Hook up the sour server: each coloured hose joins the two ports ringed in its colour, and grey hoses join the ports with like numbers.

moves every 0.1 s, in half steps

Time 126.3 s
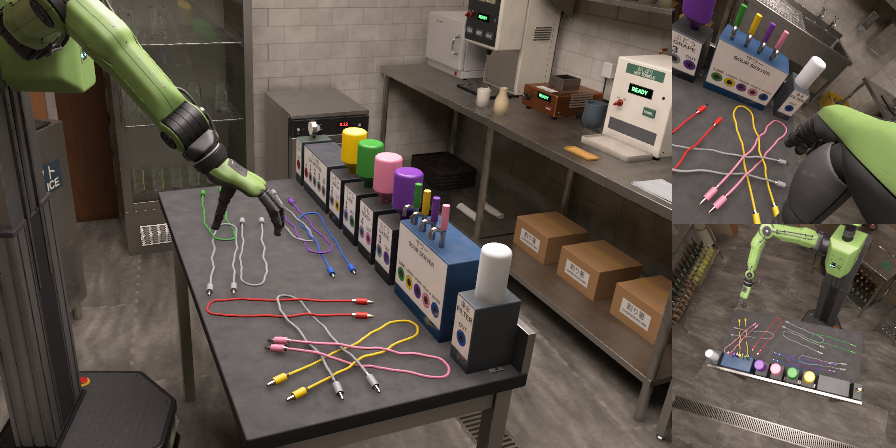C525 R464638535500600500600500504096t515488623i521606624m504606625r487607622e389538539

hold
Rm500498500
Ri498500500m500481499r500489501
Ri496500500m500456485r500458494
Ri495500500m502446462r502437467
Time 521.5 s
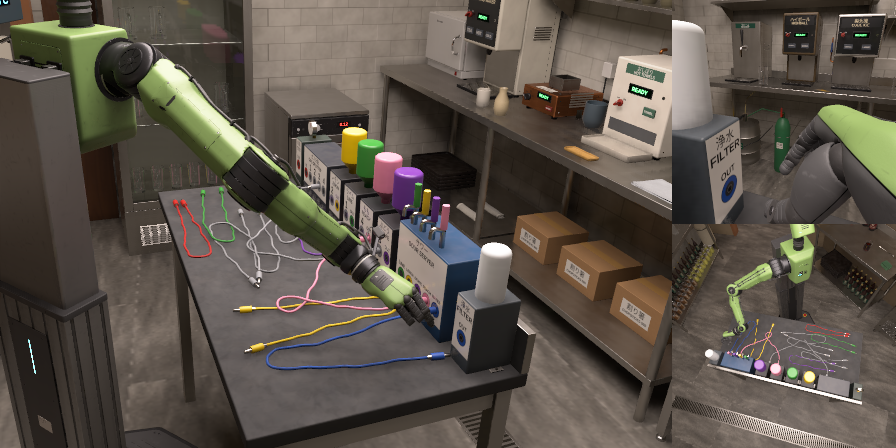C525 R552685530563577500535472411017t515524624i515569625m506544575r490540566e471609516

R488534507518528495500
R487540513518524498500
R486542517516522501500
R489542517515516503500
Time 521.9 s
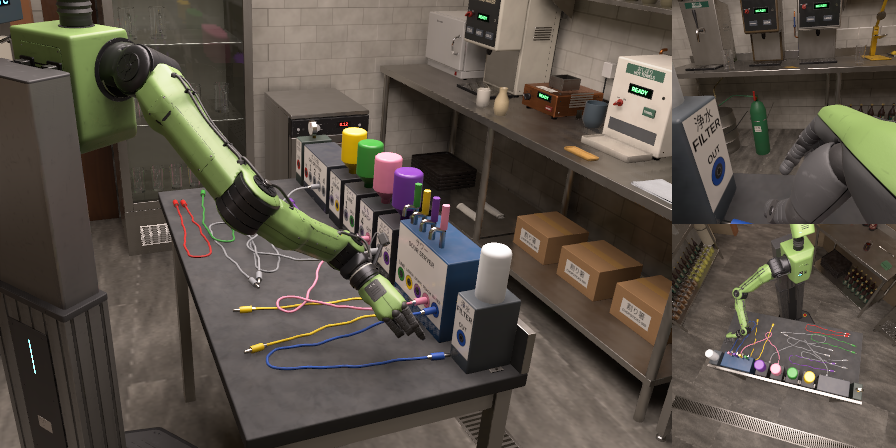C525 R550693533564577498516484403017t515524624i515569625m506544575r490540566e466622521

R491538513512510503500
R494524508
hold
hold
hold
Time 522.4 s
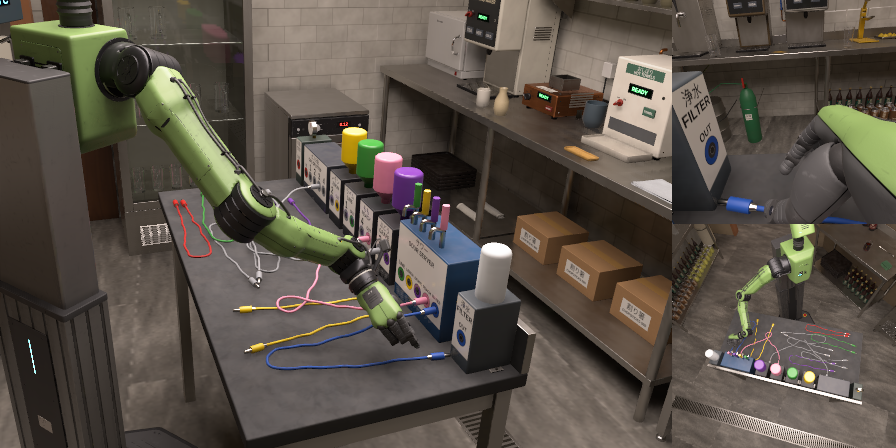C525 R549699535563578499511490401017t515524624i515569625m506544575r490540566e465627524

R518498502500498500500
R534496506502494501500
R548494508503492499500
R552498505504492501500
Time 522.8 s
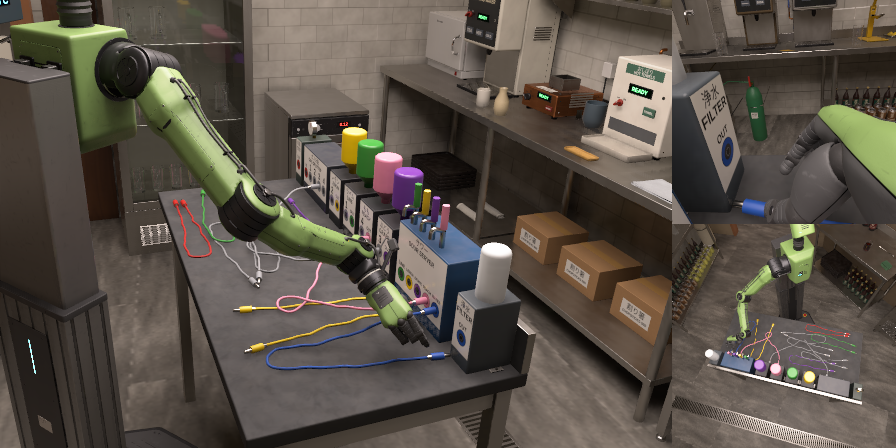C525 R553699535562578502514491401017t515524624i515569625m506544575r490540566e467627527

R543510504505494503500
R527526503507496504500
R513534502507496504500
R504536498507498504500
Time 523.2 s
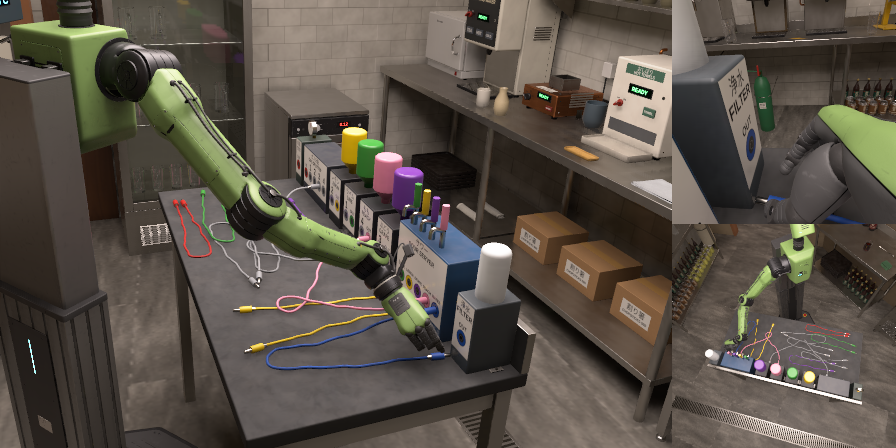C525 R562703536560580509519496402017t515524624i515569625m506544575r490540566e469630534

R501532498507500504500
R500528500504500505500
R499522502502498504500
R499516502503498502500
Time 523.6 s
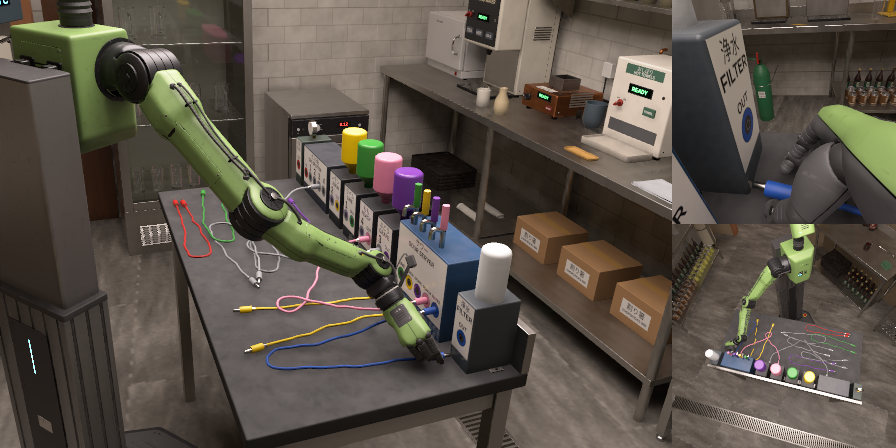C525 R562710536557581512520500402017t515524624i515569625m506544575r490540566e469633539

R497510501
hold
hold
hold
Rt500504500i500496500
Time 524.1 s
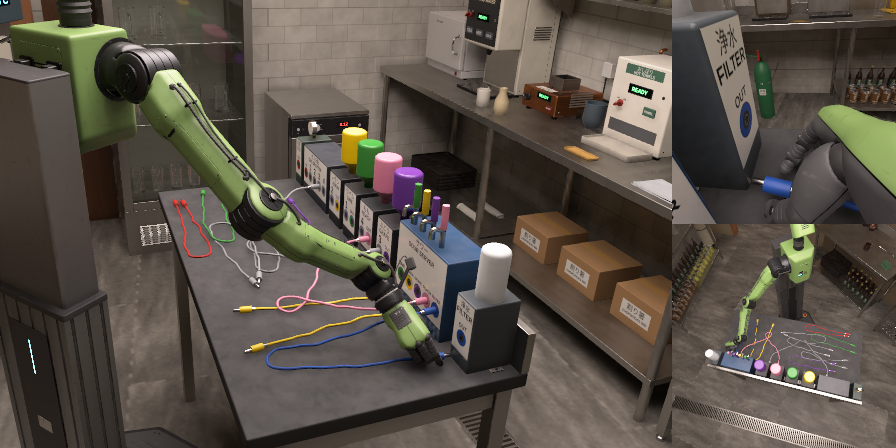C525 R562711536557581513520501402017t515524624i515569625m506544575r490540566e469633540

hold
Rt500504500i500495500
Rt500503500i500495500
Rt500503500i500495500
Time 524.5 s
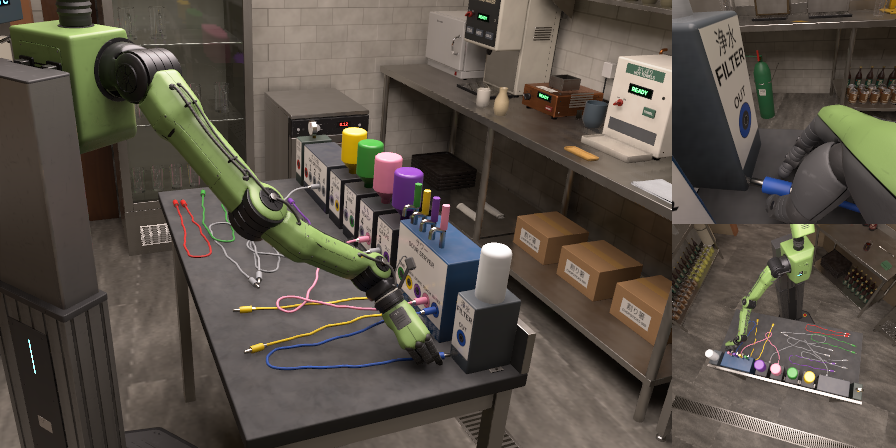C525 R562710536557581513520501402010t515529624i516564626m506544575r490540566e469633539

Rt500503500i500495500
Rt499503500i500494500
Rt499503501i500494500
Rt500503500i501493499
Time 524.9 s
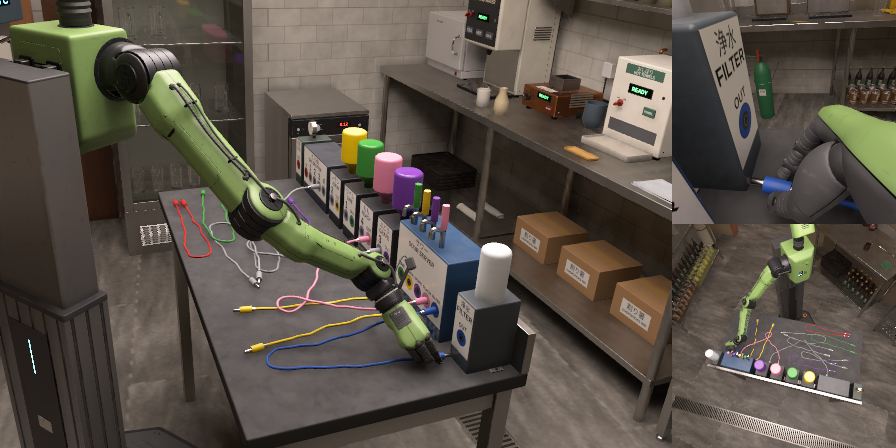C525 R562710536557581513520501402005t515532625i516560626m506544575r490540566e469633539

Rt501503499i501494498
Rt501510496i502488495m500500497r500500498
Rt501517494i503482493r500500497
Rt501519494i503482493m500500497r500500497
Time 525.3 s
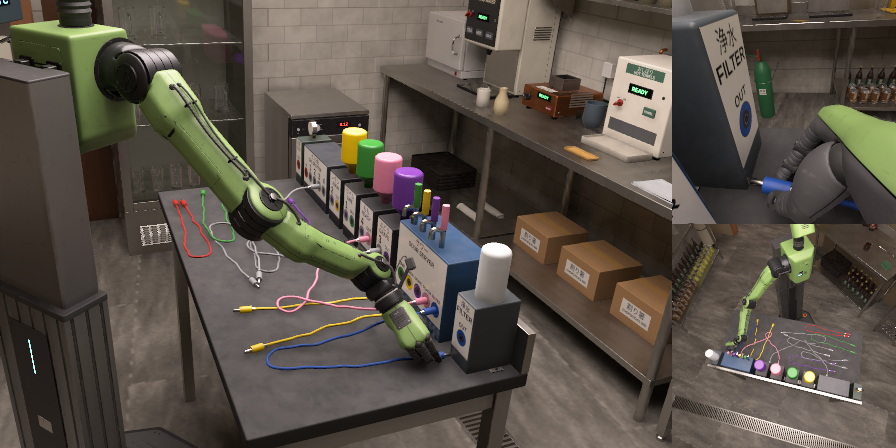C525 R562711536557581513520502402003t516533624i516558625m506544572r490540563e469633540

Rt501519494i503482493m500500497r500500497
Rt501518494m500500497r500500497
Rm500500497r500500497
hold
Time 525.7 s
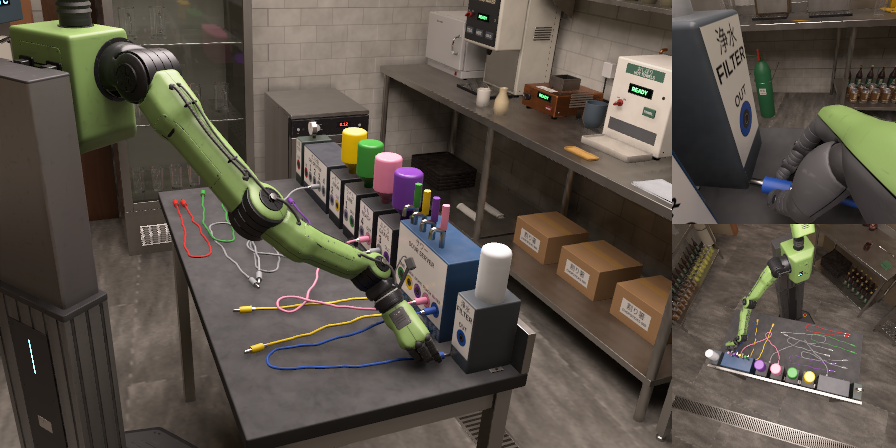C525 R562711537557581513520502402003t516533624i517558625m506544568r490541560e469633540

R501492496498502499500m500500497r500501497
R497474491493502496500
R492450487488502492500t502515495i502484494m500500497r500501498
R484434487486504488500t502509497i501490497m500500497r500501498
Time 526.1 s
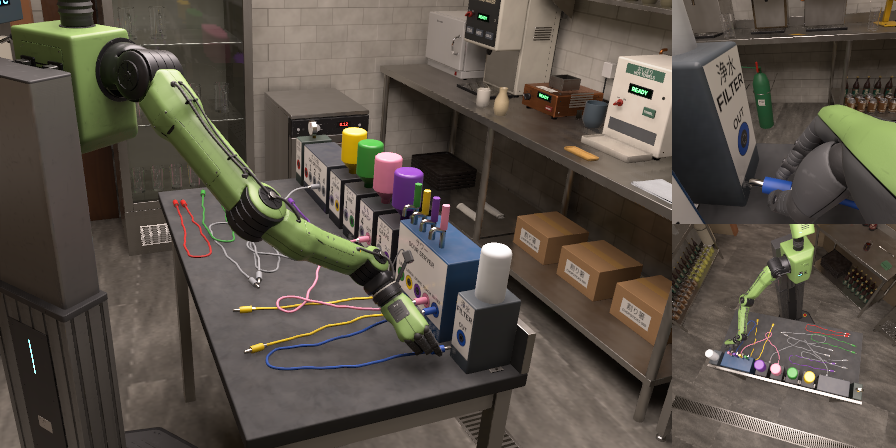C525 R561703534560580507518495402003t515533624i516558626m506544565r490542557e468631534

R478422493484504487500i501491497
R474416500482504488500t501511497i501489496m500501498r500501499
R473420504482504488500t501513496i502487495
R477430506483502489500t501515495i502485494
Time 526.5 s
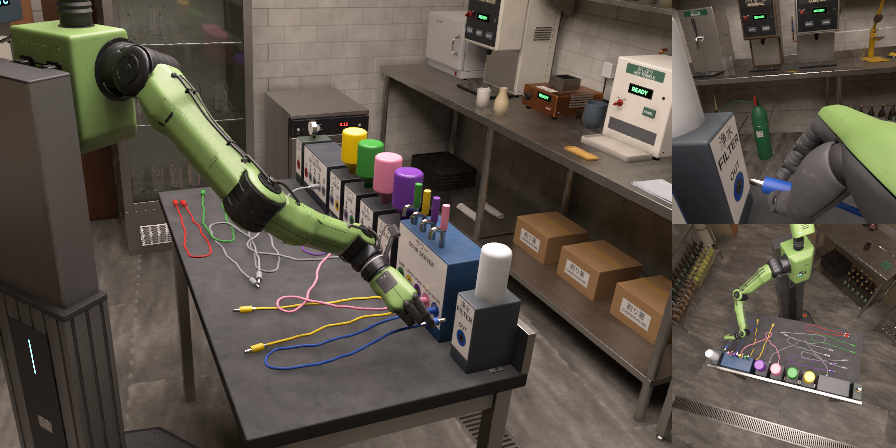C525 R555686534567574495515481403004t515532624i516558625m507545563r490543556e469620523

R482452505488502492500t502517494i503484494
R492478502t502519493i503483493
Rt502516495i503485495
Rt501510497i501491497
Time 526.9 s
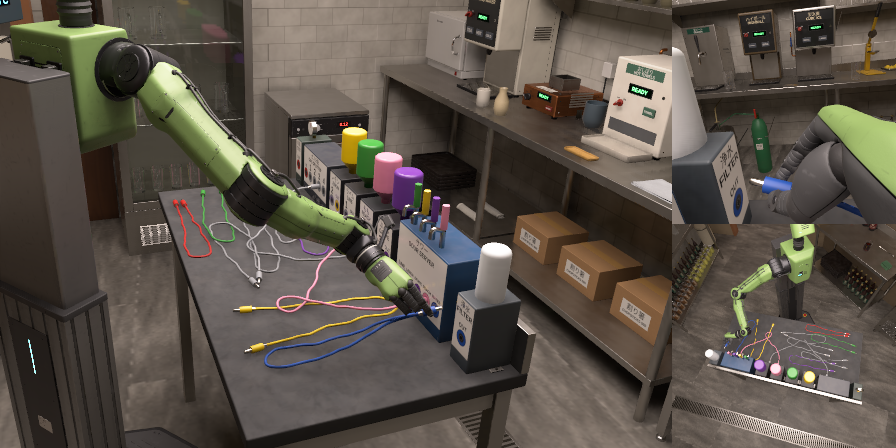C525 R554681534569572492513477404004t515533624i517558626m507545563r490543556e470616521

Rt501508498i501492498
hold
Ri501492497
hold
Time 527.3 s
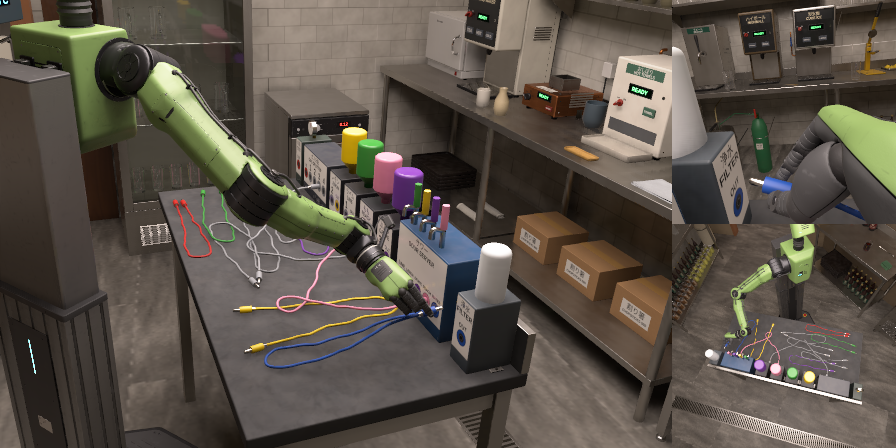C525 R554681534569572492513477404004t515532624i516558626m507545563r490543556e470616521

R506506492498494503500
R514518478493486510500
R522532467493482514500
R529544467496480517500
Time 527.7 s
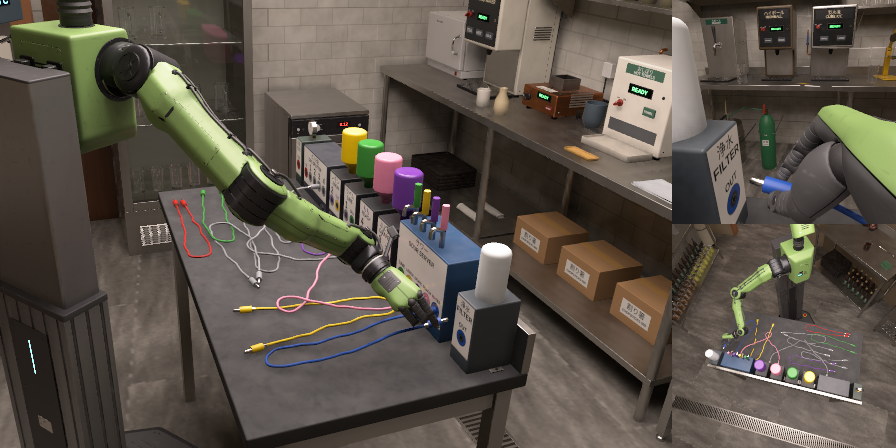C525 R557687529564577496525475407004t515532624i516558625m507545563r490543556e470616520

R529548478501484517500t501510497i501491497
R523544494503490514500t502512496i502489496
R512530503504496508500t501514496i502487496
Rt502516495i503485495
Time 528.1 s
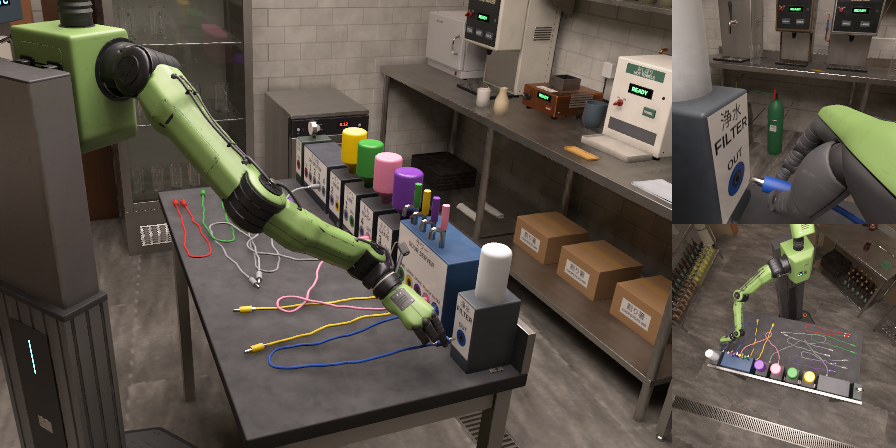C525 R562695528557582502533479408004t516533624i516558626m507545563r490543556e469621524

Rt501512496i502488496
R498498499t500508498i501492497
R500500500
R506502502
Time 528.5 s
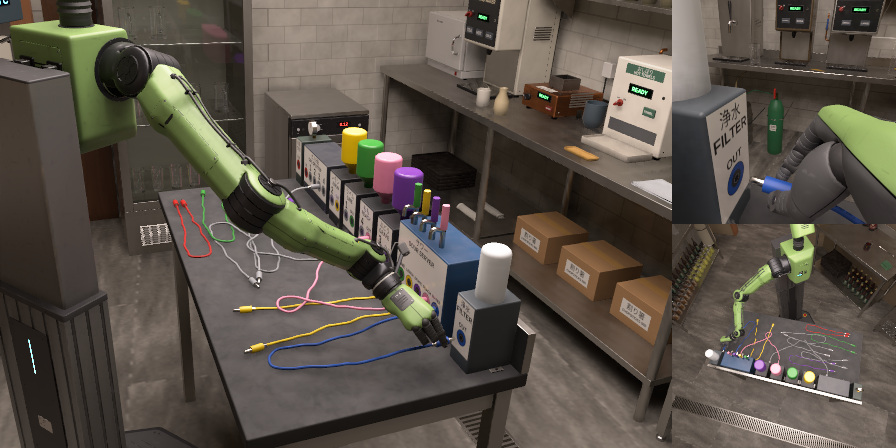C525 R561695528557582502533479408004t515532624i516558625m507545563r490543556e469622524

R514502504502500501500
R517502507
R513500506502500501500
R511498505
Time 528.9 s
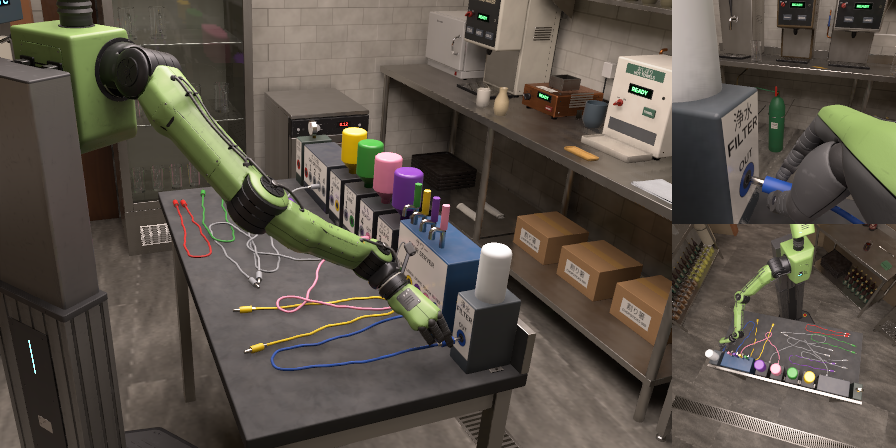C525 R564696529556583503533481408004t515532624i516558625m507545563r490543556e470623527

R511498505
R508500503502500501500
R503500502
hold
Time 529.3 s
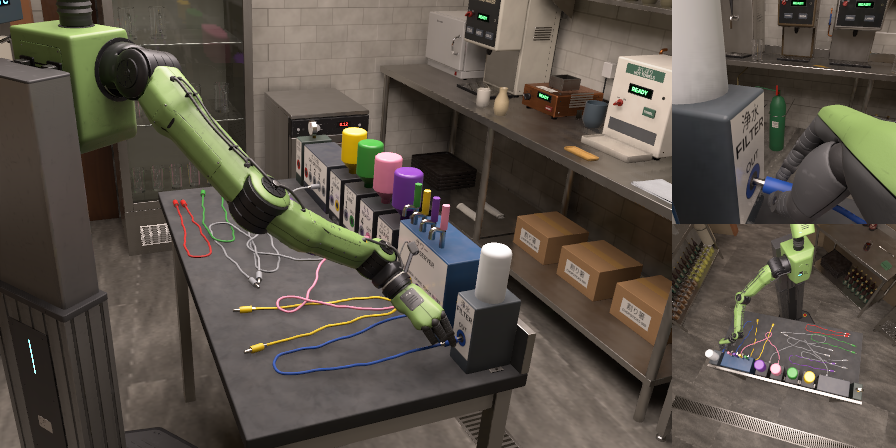C525 R566696529556583504533481408004t514532624i516558625m507545563r490543556e471624529

Rt502509497
hold
R503498502t503513496i502489496
R505496503
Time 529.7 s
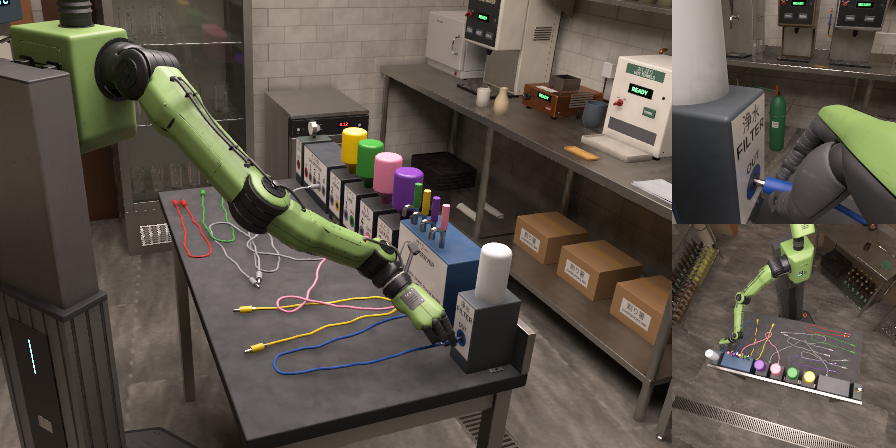C525 R566695529556583503533481408004t515532624i516558625m507545563r490543556e471624529

R507496504t503515495i502487495
R508496506t503518494i503484494
R510498507t504520493i503481493
R512498511t505523492i504478491
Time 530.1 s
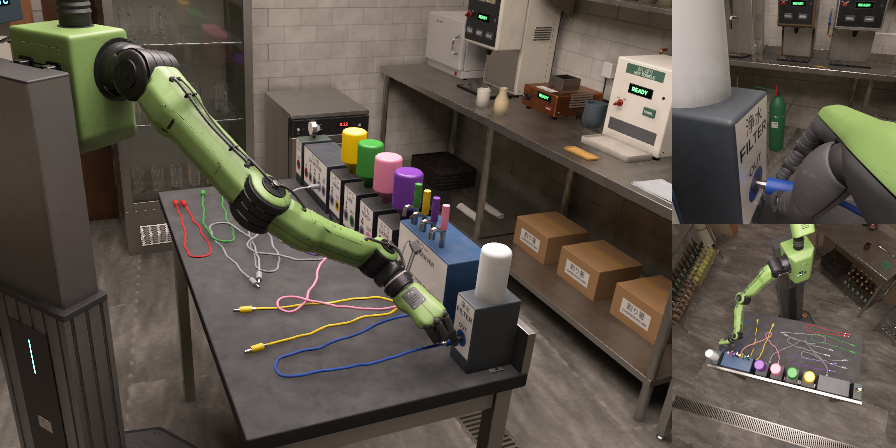C525 R567695529556583503533481407003t512534623i516558625m507545563r490543556e471624530

R511498512503498499500t507525490i505475489
R511498512t508526489i505473487
R512498511
R512498511
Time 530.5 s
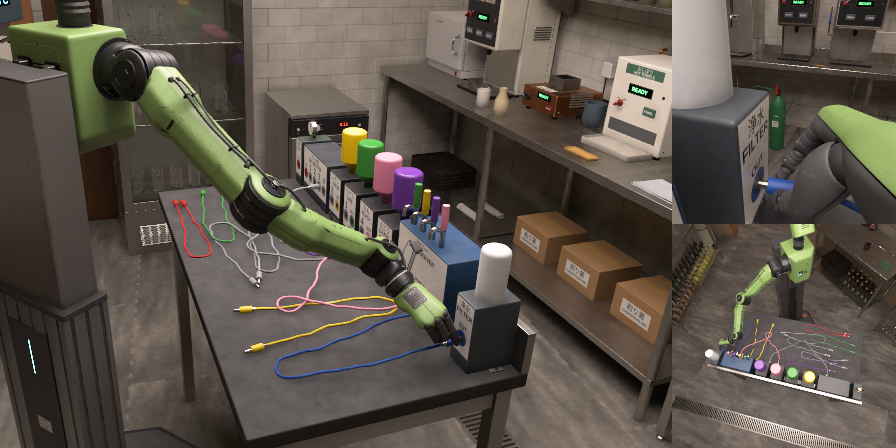C525 R567695530556583504533482407002t512535623i516559626m507545563r490543556e472625531

hold
R511498512
hold
R513498513503502499500t510524490
R515496517503506499500
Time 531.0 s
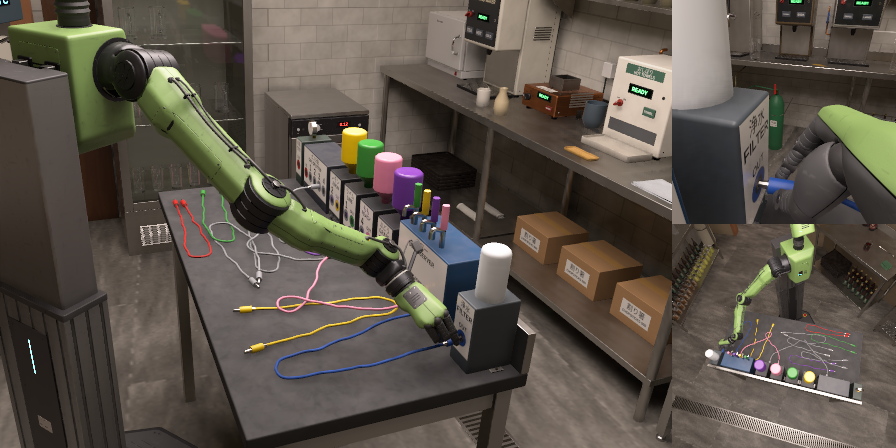C525 R568695530556583503531482407002t512535623i516559626m507545563r490543556e472625532

R514496519503506499500
hold
hold
hold
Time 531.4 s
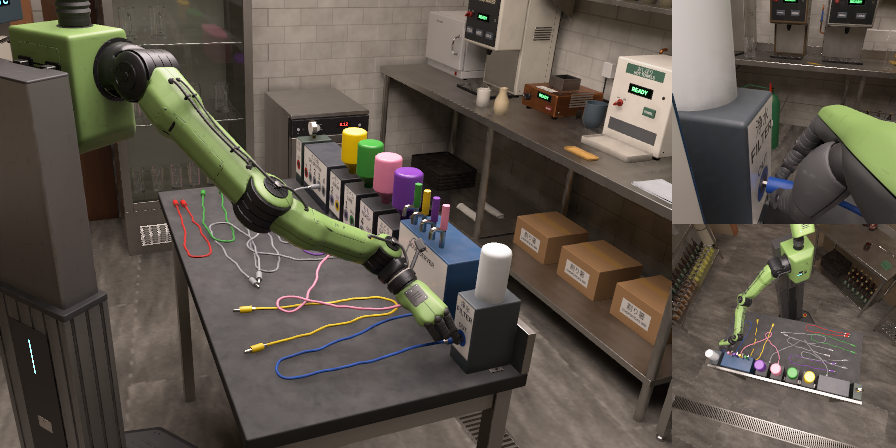C525 R568695531556583502529483406002t513535623i516559626m507545563r490543556e472626534

R509498508
Rt506515495i502483494
R504498508t501503499i500497499
R501498506t500499500i500501500
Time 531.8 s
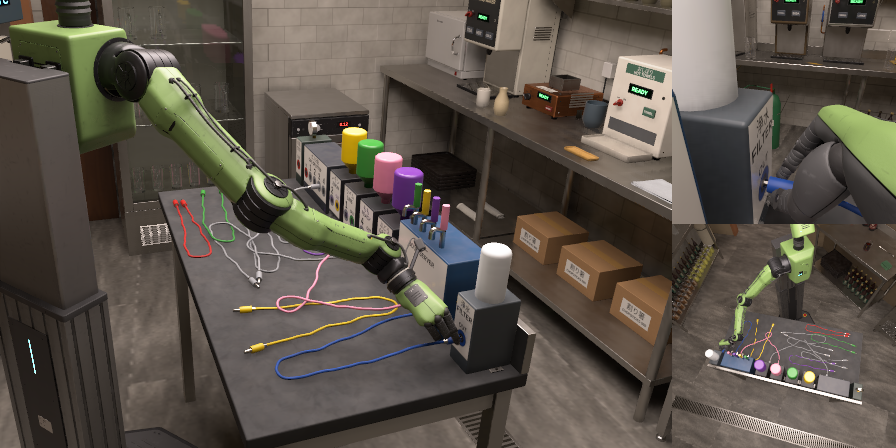C525 R568695531556583502529483406003t513535623i515561626m507545563r490543556e472626534

R501498503500498500500t500497500i501501500
R494498498498494499500t500496500i501502499
R482500491496480499500t500494500i500504499m500500502r500499502
R473502482494468501500t501496501r500499505
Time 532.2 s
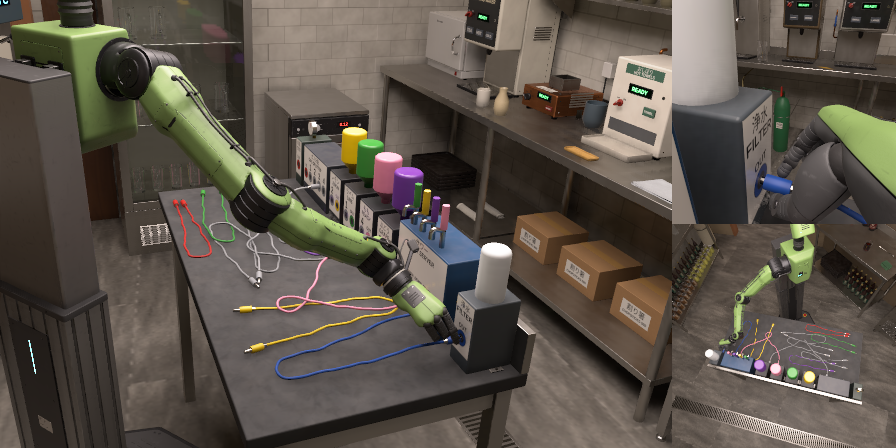C525 R566695531556583506539481410010t513530623i516565625m507545564r490542557e471623529

R476504479498464503500i499502500m500498507r500499505
R482504483502468504500t501499501m500498508r500499506
R492504494502482504500t501499500m500498505r500499505
Rm500499503r500499504
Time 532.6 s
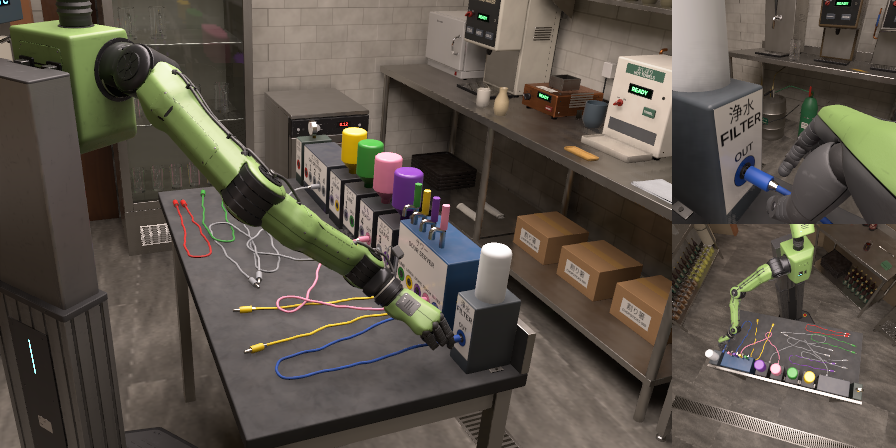C525 R563695528552584516555482418011t514528624i515567626m507542571r490541564e470616519

Rt501500500m500500502
R499500502
Rt500504500i500495500m500502502r500500501
hold
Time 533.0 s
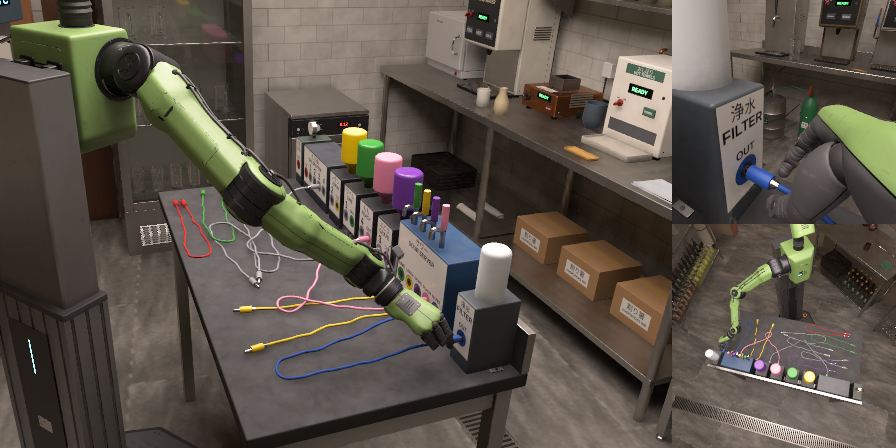C525 R563696528552584516555482418009t515530624i515564626m507543573r490540566e470616520

Rt500504500i500494500
Rt500503500i500494500
Rt500503500i500494500
Rt500503500i501494500
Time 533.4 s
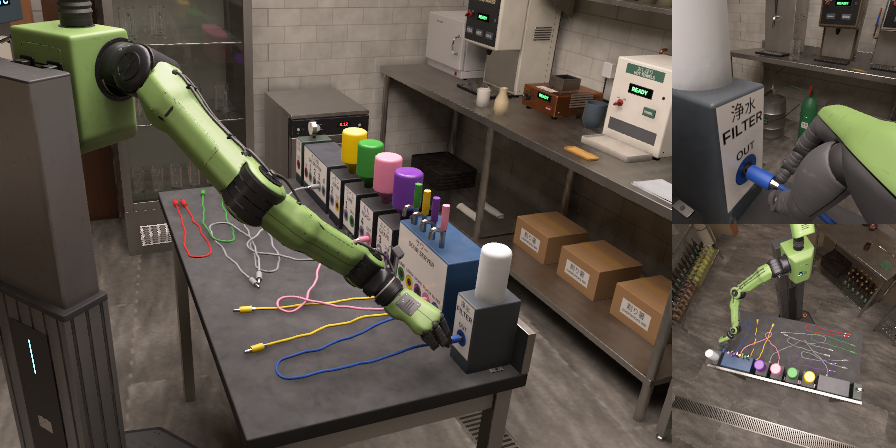C525 R563696528552584516555482418002t515534624i516557626m507544574r490540566e469616520

Rt500503500i501494499
Rt500504500i501495499
Ri500499499
Rt500505500
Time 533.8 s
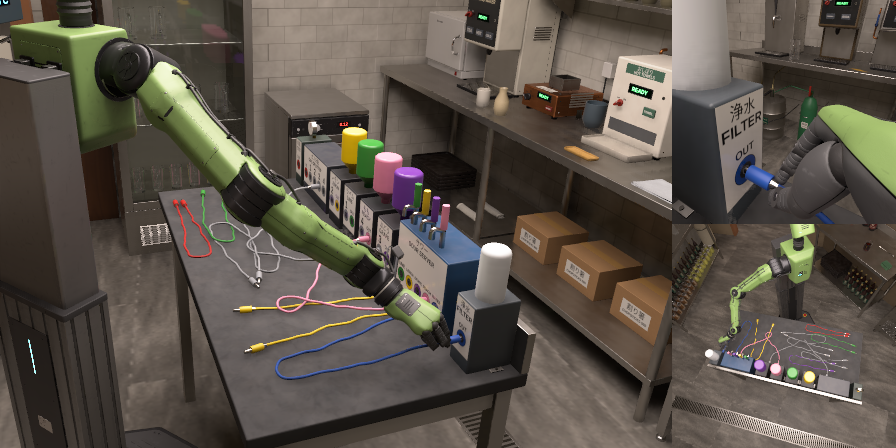C525 R563696528552584516555482418000t515535625i516556626m507544574r490540566e469616519

Rt501509497i502488496r500500499
Rt502520492i504477491m500500497r500500497
Rt504529486i506467484
Rt504530486i506468483m500500497r500500497
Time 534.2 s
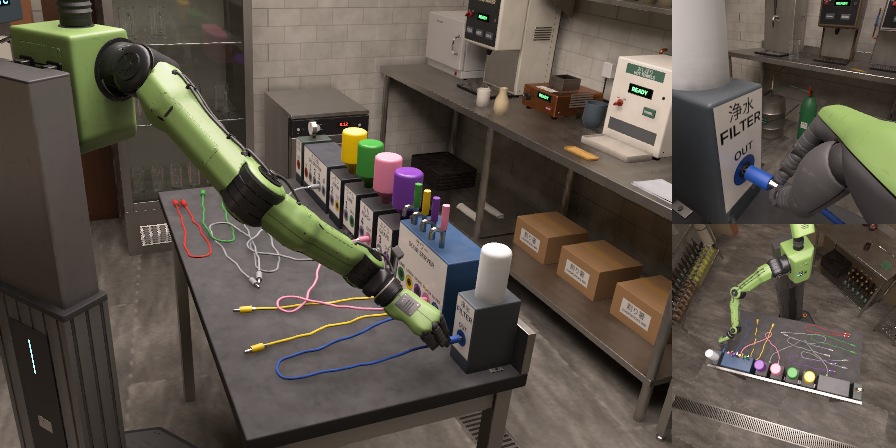C525 R562696528552584516554482418000t515537624i517554626m507544571r490540563e469616519

Rm500500497r500500497
Ri506468483m500500497r500500497
R503500502t504531486m500500497r500500497
R504498505m500500497r500501497
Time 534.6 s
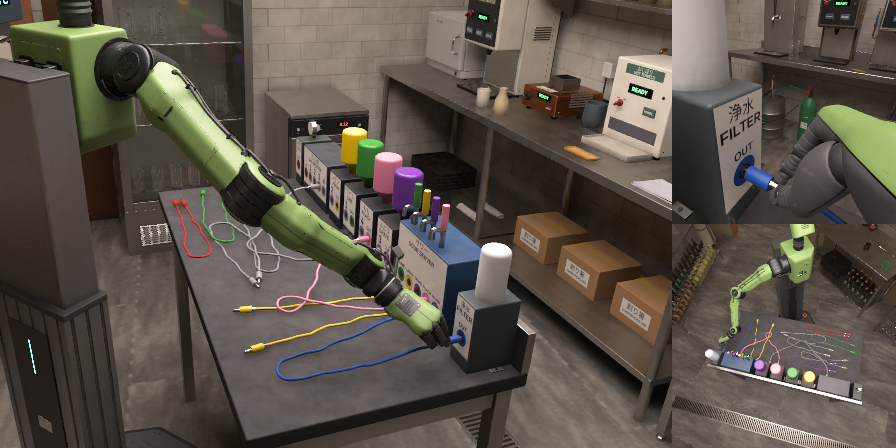C525 R563696528552584516554482418000t514537624i516554626m507544568r490541560e469616520

R507498507m500500497
R512496511498500499500i507467483m500500497r500501498
R519496515m500500497r500501498
R526496519t505532485m500501498
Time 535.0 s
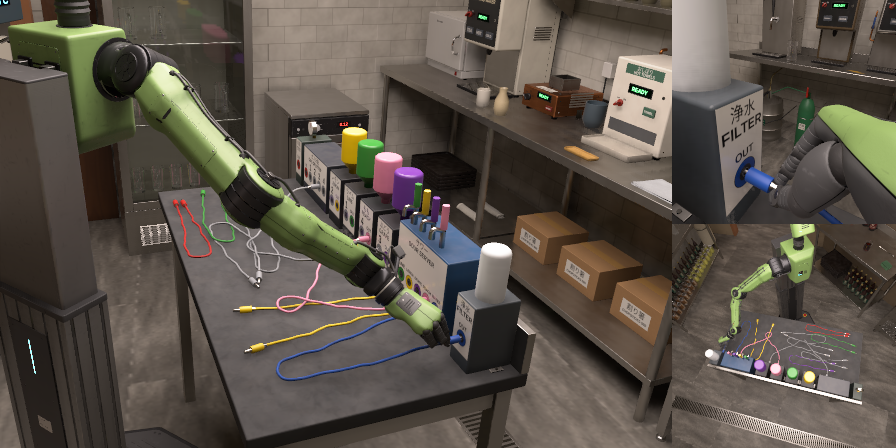C525 R563695528552584514553481418000t514535625i516553626m507544564r490542557e469617521

R529494522t505533485m500501498r500501499
R531492523500496500500
R530492520
R527494518i507467482
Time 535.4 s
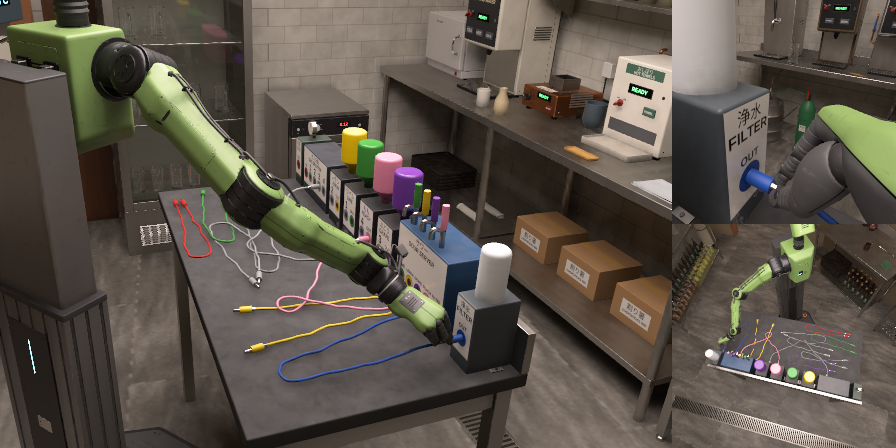C525 R565695528552584513554480418000t514535625i516553626m507545562r490543556e470619522

hold
hold
hold
R517500514503498499500i507468483
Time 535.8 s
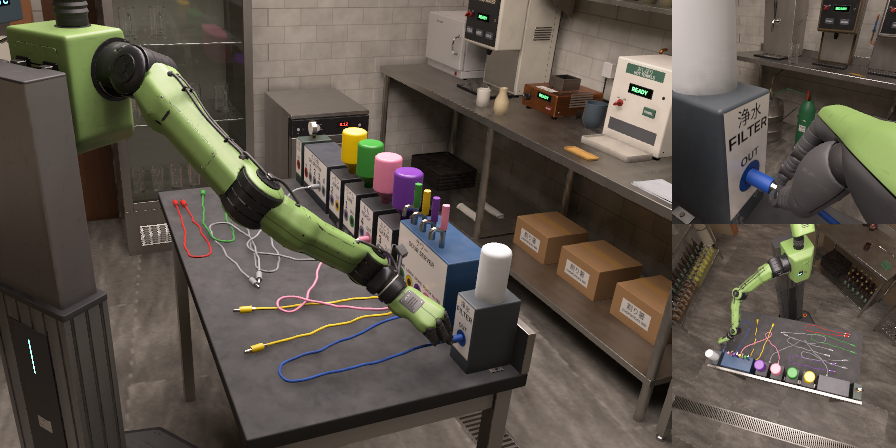C525 R564695528552584513554480418000t514535625i516553626m507545562r490543556e470619522

R511502509t503525490i504477489m500499502r500500501
R504502508t502506497i501497497m500499506r500499505
R498500506t501491499i499513499m500497509r500496507
R496500502t500488500i498515499m500499508r500498507
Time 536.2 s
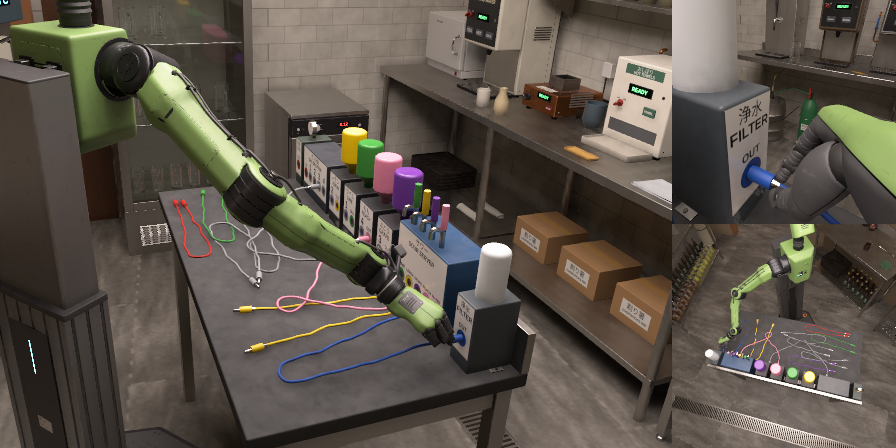C525 R564695529552584515555481419004t515533624i516560625m507543570r490540562e470617521

R491494496t500487501i499515499m500500502r500499505
R484472487493504496500t500494501i500508500m499500502
R479450484487508491500i500501500m499500502
R472440498484508487500
